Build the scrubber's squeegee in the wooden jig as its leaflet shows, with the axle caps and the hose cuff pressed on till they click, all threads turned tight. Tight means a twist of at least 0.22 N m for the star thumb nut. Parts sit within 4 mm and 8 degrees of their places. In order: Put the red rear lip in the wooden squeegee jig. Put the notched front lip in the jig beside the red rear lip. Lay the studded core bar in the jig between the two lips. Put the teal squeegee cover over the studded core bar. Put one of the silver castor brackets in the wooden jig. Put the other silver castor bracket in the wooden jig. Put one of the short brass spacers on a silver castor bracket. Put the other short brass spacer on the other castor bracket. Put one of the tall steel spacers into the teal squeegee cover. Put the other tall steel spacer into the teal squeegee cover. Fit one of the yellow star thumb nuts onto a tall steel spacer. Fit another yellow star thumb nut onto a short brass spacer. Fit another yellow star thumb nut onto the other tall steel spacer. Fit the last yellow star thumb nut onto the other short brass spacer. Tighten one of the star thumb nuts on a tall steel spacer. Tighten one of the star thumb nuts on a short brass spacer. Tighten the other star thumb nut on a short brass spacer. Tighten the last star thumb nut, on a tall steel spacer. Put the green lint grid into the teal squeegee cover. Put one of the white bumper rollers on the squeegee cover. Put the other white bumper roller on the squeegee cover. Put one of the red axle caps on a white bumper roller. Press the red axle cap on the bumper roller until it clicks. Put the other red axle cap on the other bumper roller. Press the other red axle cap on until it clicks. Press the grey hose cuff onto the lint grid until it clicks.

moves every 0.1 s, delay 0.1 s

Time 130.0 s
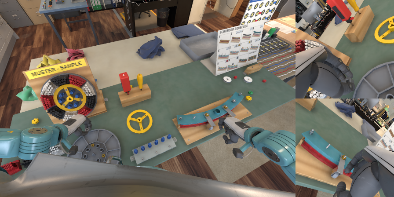C555 R581630294500600500496500600013t517527606i517567608m507544574e615585205 L436634301501600503482503402008t516465624i524442625m506442625e371550265

L555499509500510500500
L555500509500509500500
L556500509500509500500e539524543
L556500509500509500500e542520541
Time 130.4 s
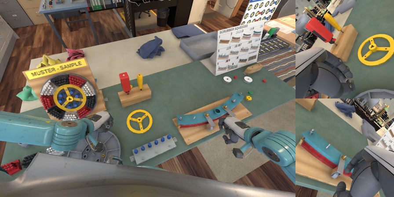C555 R581630294500600500496500600013t517527606i517567608m507544574e615585205 L460634305501600503468503405008t516466624i524443625m506442625e385562284

L556499509500509499500e544517536
L555499509500509499500e546515531
L555499509500509500500e546511528
L555499509500510500500e547509524
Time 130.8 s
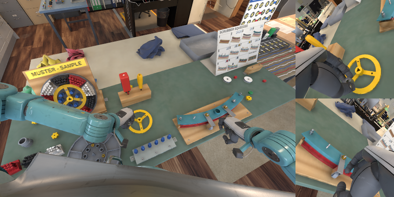C555 R581630294500600500496500600013t517527606i517567608m507544574e615585205 L484634308502600503456503410008t516466624i524443625m506442625e404568298

L556499509500510499500e547505521
L556499509500509499500e548504517
L555499509501509500500e548502514
L555499508500509500500e547501511
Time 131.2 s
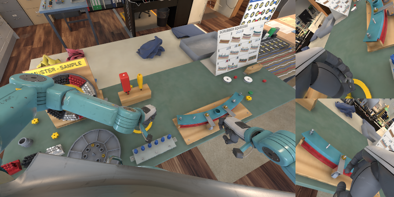C555 R581630294500600500496500600013t517527606i517567608m507544574e615585205 L508634312502600503444503417008t516466624i524443625m506442625e425570306

L555499509500509499500e547499508
L555499509500509499500e547497504
L555499509501509499500e547496501
L555499509501510499500
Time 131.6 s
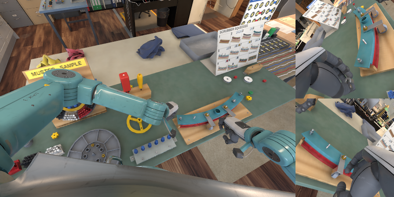C555 R581630294500600500496500600013t517527606i517567608m507544574e615585205 L531634316502600502433503426008t516466624i524443625m506442625e446569308

L555499509500510499500
L554499510500509499500e545505487
L547499508501507499500e539512482
L535500506501506500500e530513482
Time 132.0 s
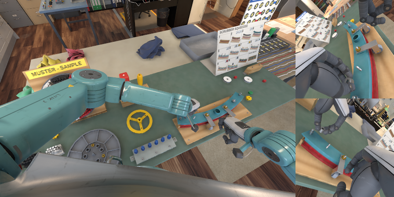C555 R581630294500600500496500600013t517527606i517567608m507544574e615585205 L555633320503600502424503435008t516466624i524443625m506442625e465570303

L519500503e517508488
hold
L499501501500500499500
hold
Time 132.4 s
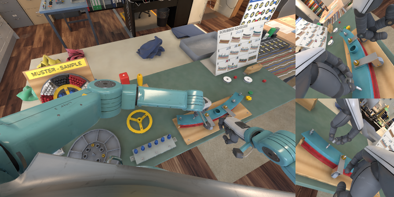C555 R581630294500600500496500600013t517527606i517567608m507544574e615585205 L562633321503600502421503439008t516466624i524443625m506442625e469572301

hold
L499507499502500501500e500508495
L498514498e500515491
L498515498502500501500e501513491
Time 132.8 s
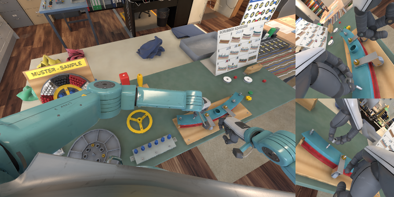C555 R581630294500600500496500600013t517527606i517567608m507544574e615585205 L561635321502600503421504439008t516466624i524443625m506442625e469576299

L499512500
L500507500
hold
hold
